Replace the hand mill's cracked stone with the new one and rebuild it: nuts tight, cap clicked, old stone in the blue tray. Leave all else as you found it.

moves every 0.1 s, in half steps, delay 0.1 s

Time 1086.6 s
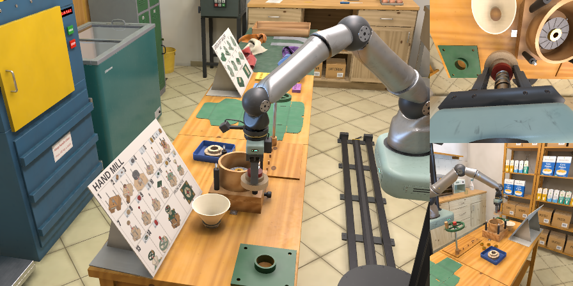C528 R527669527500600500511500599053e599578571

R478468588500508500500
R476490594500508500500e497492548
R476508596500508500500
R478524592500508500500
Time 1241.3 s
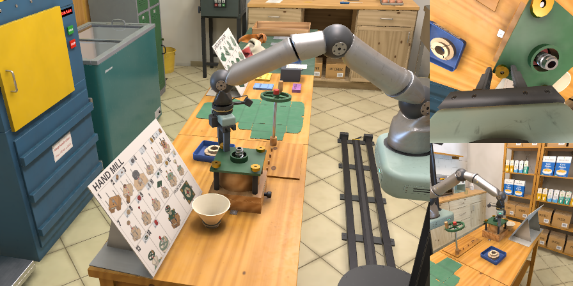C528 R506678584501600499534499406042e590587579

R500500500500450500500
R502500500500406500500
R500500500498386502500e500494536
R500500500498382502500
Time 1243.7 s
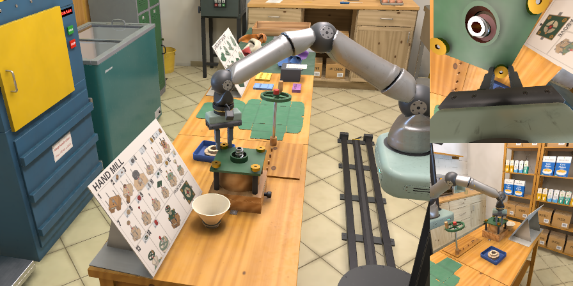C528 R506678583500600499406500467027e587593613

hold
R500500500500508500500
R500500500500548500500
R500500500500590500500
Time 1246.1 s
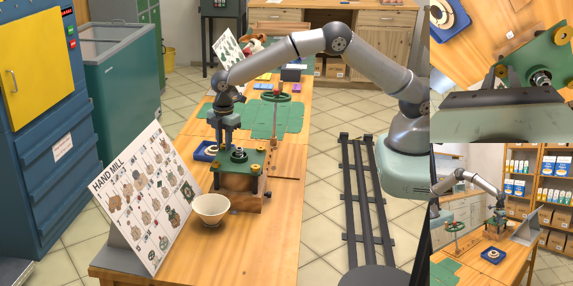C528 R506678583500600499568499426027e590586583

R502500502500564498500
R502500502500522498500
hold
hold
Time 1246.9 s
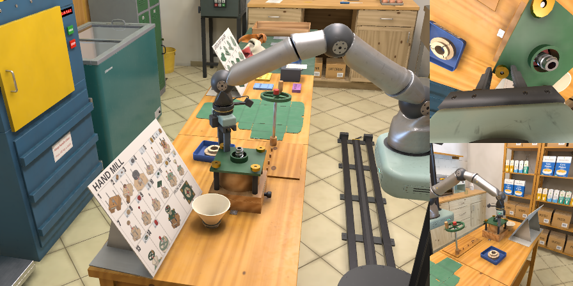C528 R506678584500600499534499406042e590587579

R500500498500492498500
R500500500500450500500
R500500500500406500500
R500498502498386500500
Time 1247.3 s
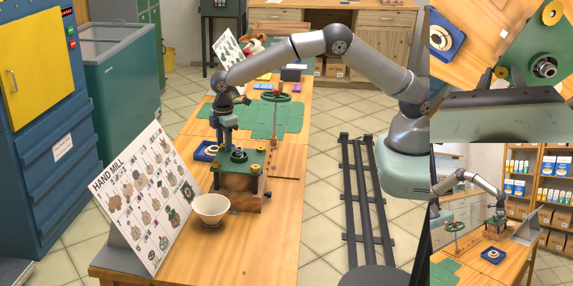C528 R506678583501600500558499418042e590587580

R498500500498382500500
R500500500500384502500
R500500498500388502500
R500500500500408500500e499500530
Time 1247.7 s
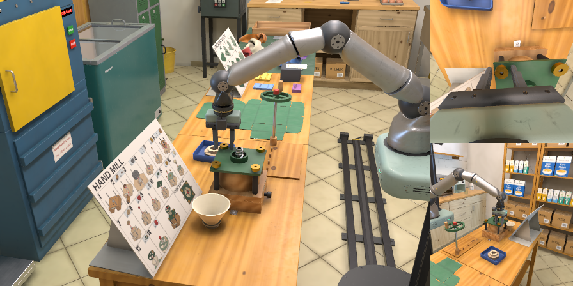C528 R506678583500600500600500493042e589586586

R500502502500434500460
R500500500498464500460
R500498498498488500460
R500500498500500500490
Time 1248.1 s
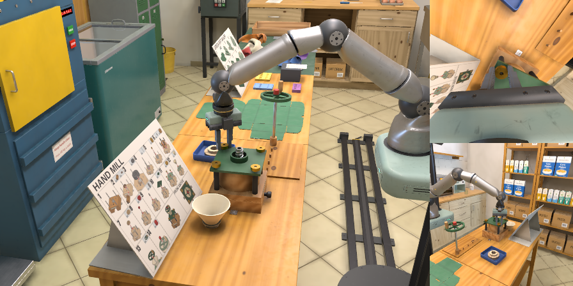C528 R506678584500600500594500535027e589586591

R500500498500510498490
R500500498500546498490
R500500498500586500500
R500500498500604500500
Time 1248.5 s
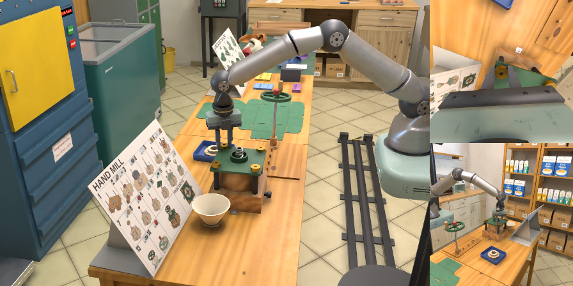C528 R506678584501600500599499511027e589586590

R500500498500608498500
R498500498500610498500
R498500498500610498500
R498500498500610498500
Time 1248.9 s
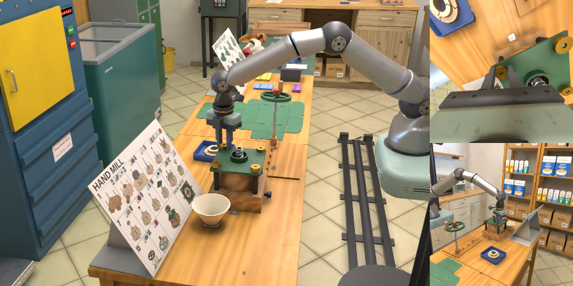C528 R506678584501600500576499435027e590586584

R498500500500602500500
R496500500500566500500
R496500500500528500500
hold
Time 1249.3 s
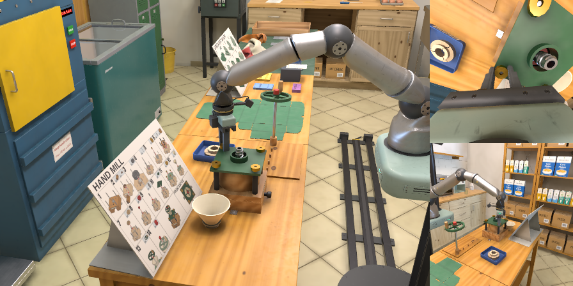C528 R506678583501600499530499405027e590587579

hold
R498500500500506500514
hold
R500500500
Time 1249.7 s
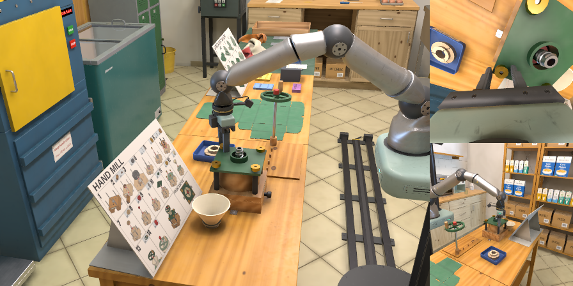C528 R506678583501600499528499404041e590588579

hold
R500496500
R500480500
R500462500500498500500
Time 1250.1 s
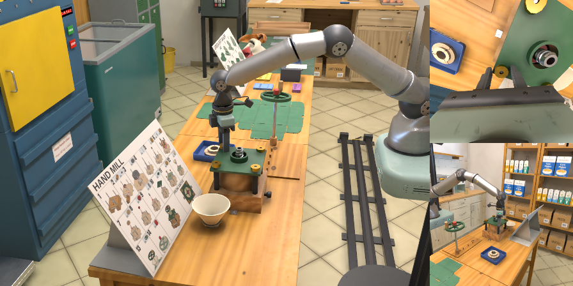C528 R506677583501600499527499404041e590587579

R501450492502488502500
R502446482502474502500
R506454464506452505500
R505466452510432505497
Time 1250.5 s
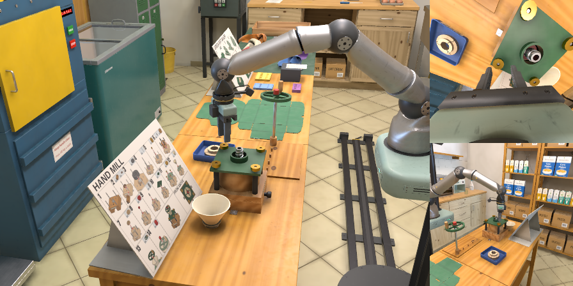C528 R506666580499600501541501409041e593584578

R506480442512420505500
R506492442514416503500
R508498441514416503500
R506502440514418502500e511492487
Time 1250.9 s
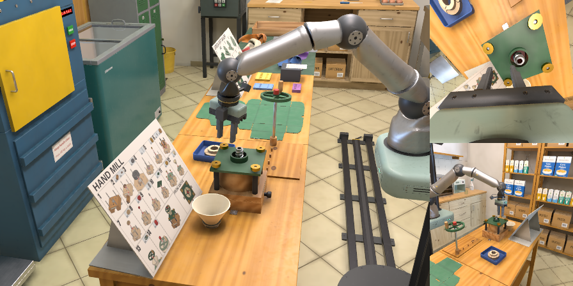C528 R507663568493599508586510449038e597579574

R506506442518418500500e507496487
R504508442518418500497
R506510440520418498500
R506512442523418496500
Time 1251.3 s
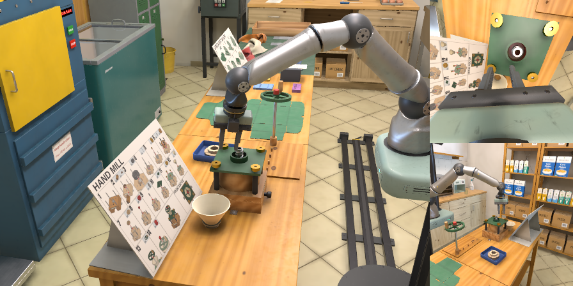C528 R509664555486598514599513511035e600578571

R506514440523418494500
R506514442523420492500
R504518442525420491500
R504520442527420491497
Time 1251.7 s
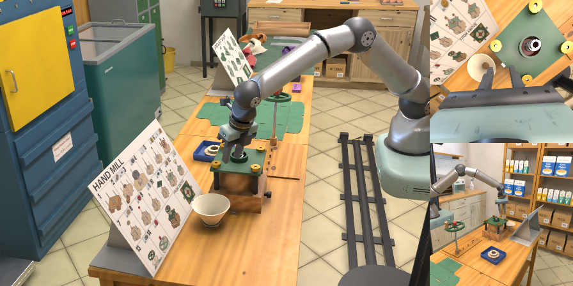C528 R510667542479595521573501569035e600580565

R504520442529422489500
R504520444530422487500
R502524446530422487500
R502528446532422485500
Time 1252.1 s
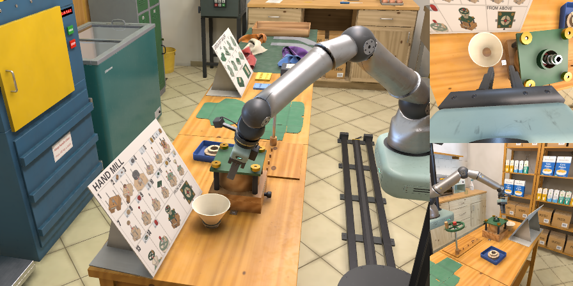C528 R511672529473592527520478595032e599584559

R502530446534424484500
R497536449534426484497
R495544455534430484500
R492550465532438485500
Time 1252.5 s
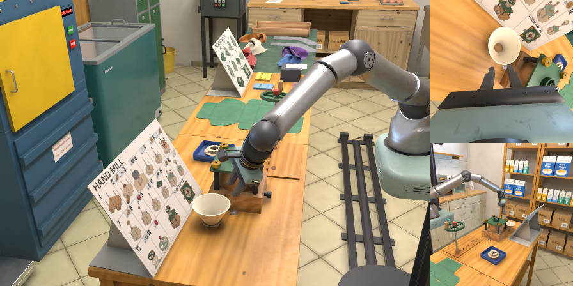C528 R511679518466588533462455581029e597592552

R488548481521458488500
R486538497511476493500
R492524503504490498500
hold
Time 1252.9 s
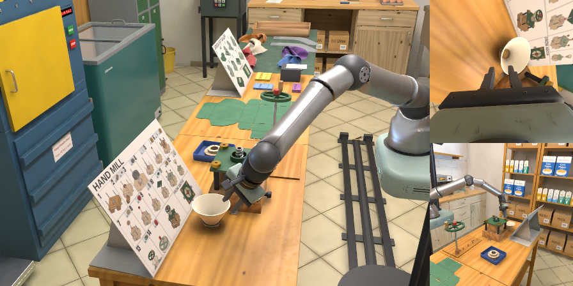C528 R508688515463586535438449560029e594601547

hold
hold
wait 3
R491516507
R482532514
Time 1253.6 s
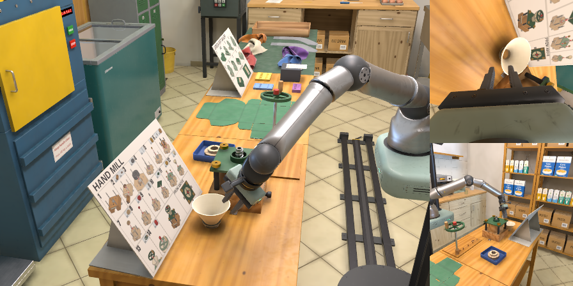C528 R509689515463586536439449560029e594601547

R478544520
R480544520
R484536516
R491524511
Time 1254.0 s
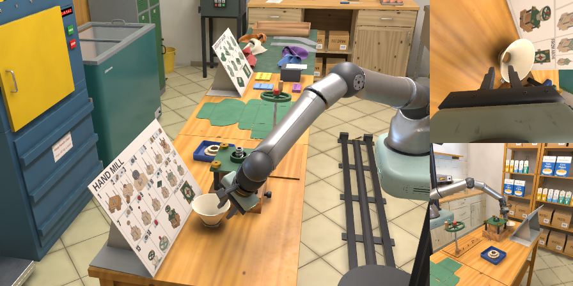C528 R504697518463586536439449560029e590607547

R495512506
hold
hold
R500500500500500500470
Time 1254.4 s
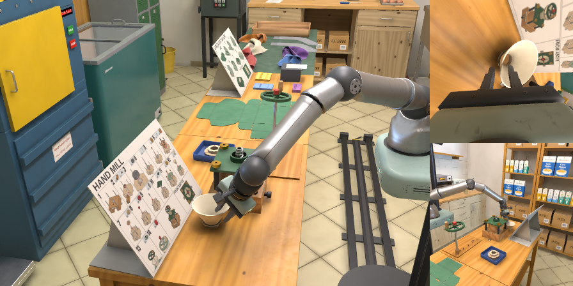C528 R503701520463586536439449560029e589609548

hold
hold
hold
hold
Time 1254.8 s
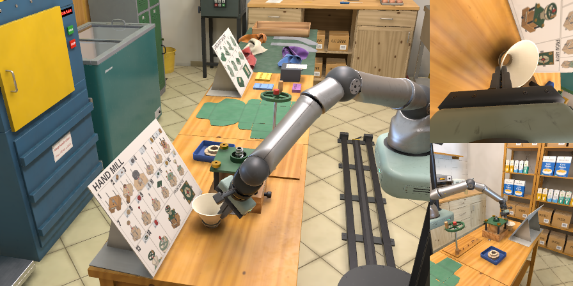C528 R503701520463586536438449560001e589609548

hold
R500478498
R502454500
R504426502500502500500
R503408506502504500500
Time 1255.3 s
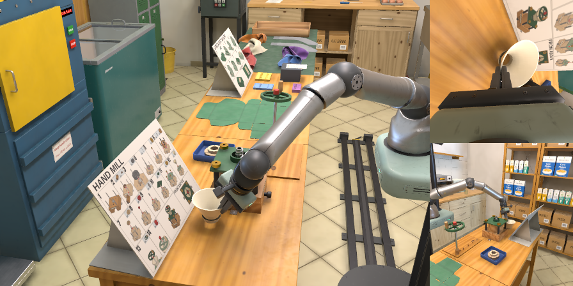C528 R503694520463586535439449560001e590607548

R505396513502510500500e514456522
R512394521500514500500e516452524
R516398534500522500500
R523402545500530500500
